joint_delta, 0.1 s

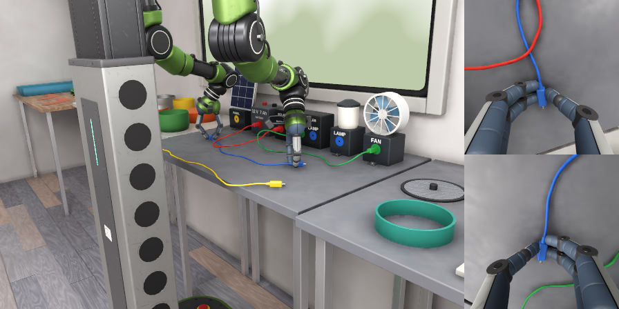R joints -25 -3 77 -19 -109 -29, 346 -137 17, 0 0 -100, 60 80 0, 7, tips 0 -11 145, 12 14 146, -12 13 146. L joints 11 -3 78 -28 -104 -44, 349 324 17, 0 0 -100, -83 55 0, 7, tips 0 12 145, 12 -13 146, -12 -11 146. Torso joints 824. Base. Camera -437 -927 371, 55 78 -28, 81 -59 -5

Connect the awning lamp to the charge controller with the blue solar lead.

R501499502500499499493t500530481i500475488m500475487 L500498504501499499493t500470482i500523488m500525487 B500500500
